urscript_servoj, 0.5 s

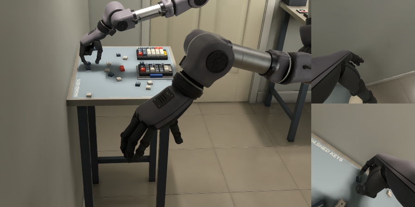R joints -3 19 79 7 -41 20, 450 -440 41, 0 0 -100, 96 -29 0, 18, tips 15 23 124, 22 69 126, 5 43 74, -11 40 66, -27 37 59. L joints 1 25 109 21 -71 8, 487 386 215, 0 0 -100, -100 0 0, 96, tips 15 12 123, 26 -105 124, 5 -106 125, -16 -106 122, -40 -102 103. Torso joints 627. Base. Camera 724 992 700, -32 -80 -51, -94 35 4
servoj([-0.0506, 0.3290, 1.3793, 0.1293, -0.7203, 0.3483]) # right
rq_move(207) # right
set_thumb([0.015, 0.023, 0.124]) # right
set_index([0.022, 0.069, 0.126]) # right
set_middle([0.005, 0.043, 0.074]) # right
set_ring([-0.011, 0.040, 0.066]) # right
set_little([-0.027, 0.037, 0.059]) # right
servoj([0.0102, 0.4366, 1.8952, 0.3679, -1.2336, 0.1432]) # left
rq_move(0) # left
set_thumb([0.015, 0.012, 0.123]) # left
set_index([0.026, -0.105, 0.124]) # left
set_middle([0.005, -0.106, 0.125]) # left
set_ring([-0.016, -0.106, 0.122]) # left
set_little([-0.040, -0.102, 0.103]) # left
set_torso([0.627])
set_base([0.000, 0.000, 0.0000])

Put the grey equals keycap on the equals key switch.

servoj([0.0060, 0.3319, 1.2850, 0.1756, -0.6722, 0.2700]) # right
set_index([0.022, 0.069, 0.125]) # right
set_ring([-0.012, 0.040, 0.065]) # right
set_little([-0.027, 0.037, 0.060]) # right
servoj([0.0102, 0.4372, 1.8947, 0.3694, -1.2339, 0.1433]) # left
set_base([0.000, 0.000, -0.0002])
